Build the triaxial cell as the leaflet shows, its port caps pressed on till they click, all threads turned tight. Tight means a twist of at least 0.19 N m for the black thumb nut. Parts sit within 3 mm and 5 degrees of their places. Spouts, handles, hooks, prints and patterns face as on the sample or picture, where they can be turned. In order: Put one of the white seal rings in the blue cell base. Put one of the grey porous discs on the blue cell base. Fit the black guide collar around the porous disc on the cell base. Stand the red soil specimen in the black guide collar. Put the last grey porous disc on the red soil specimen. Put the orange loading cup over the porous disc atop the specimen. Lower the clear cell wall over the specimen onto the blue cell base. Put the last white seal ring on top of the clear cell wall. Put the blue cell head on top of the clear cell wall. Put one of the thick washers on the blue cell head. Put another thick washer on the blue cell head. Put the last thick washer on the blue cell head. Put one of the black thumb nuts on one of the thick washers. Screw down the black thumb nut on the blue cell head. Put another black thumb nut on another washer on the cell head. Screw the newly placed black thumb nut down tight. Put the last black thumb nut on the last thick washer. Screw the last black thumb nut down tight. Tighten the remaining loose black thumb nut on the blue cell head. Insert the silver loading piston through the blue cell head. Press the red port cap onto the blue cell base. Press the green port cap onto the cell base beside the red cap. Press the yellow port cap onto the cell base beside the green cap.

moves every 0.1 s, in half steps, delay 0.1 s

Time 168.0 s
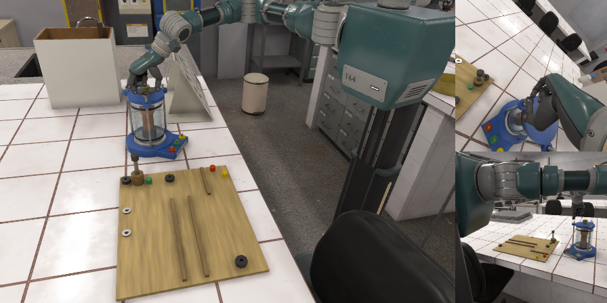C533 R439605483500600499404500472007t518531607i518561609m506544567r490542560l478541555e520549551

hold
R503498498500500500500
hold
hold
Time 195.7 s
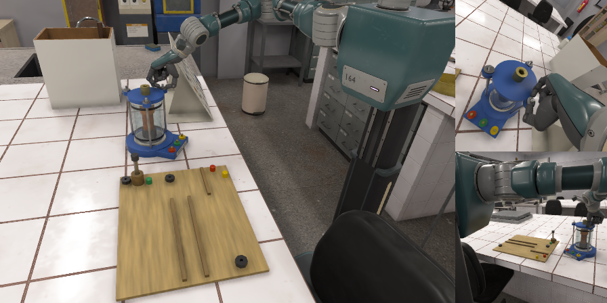C533 R447612512497599489401499512010t518529607i518563608m506545563r490543556l478541551e540547563

Rm500500506r500498506l500498505
Rm500500506r500499505l500499504
Rt500499500m500500506r500500503l500500502
Rm500499505r500500502l501500502
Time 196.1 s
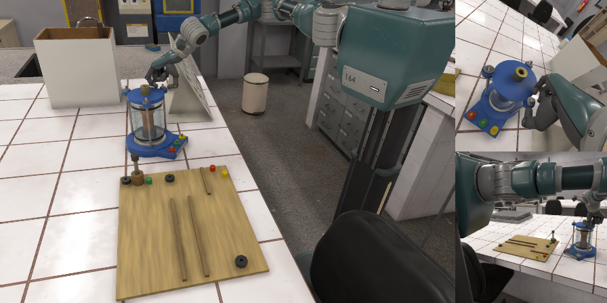C533 R447612512497599489401499512019t517523607i517570608m506544569r490541561l478540555e540547563

Rr500500502
Rm500500502r500500502l500500502
Rr500500502l500500502
Rr500500502
R503484498r500500502l500500502
R503464498
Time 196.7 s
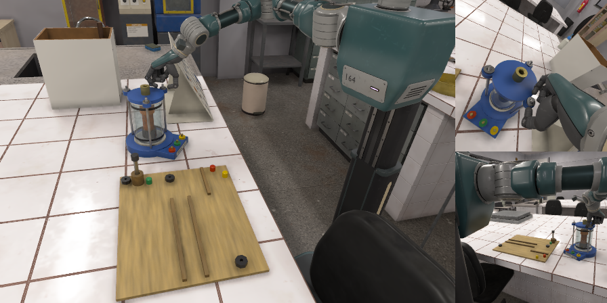C533 R447612512497599489401499512019t517523607i517571608m506544574r490541564l478539558e540547563

R504456499
R503462500l501500500
R503478500
R502490499
